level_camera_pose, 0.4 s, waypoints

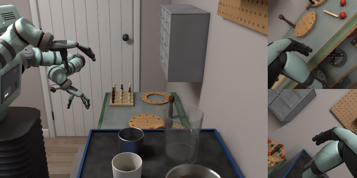R -185 266 846, 42 90 8, 89 -43 17, 81, tips 13 -10 103, 18 89 104, 3 90 105. L -287 600 1180, 0 100 0, -100 0 0, 81, tips 13 10 103, 18 -89 104, 3 -90 105. Base. Camera 710, 0 39 92, 100 0 0
R454567461542590508589457517081t500500500i500500500m500500500 L428650545500600500400500500081t500500500i500500500m500500500 B500500500

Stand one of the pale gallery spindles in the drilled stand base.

R453566462 L427650545500600500400500500081 B526499500
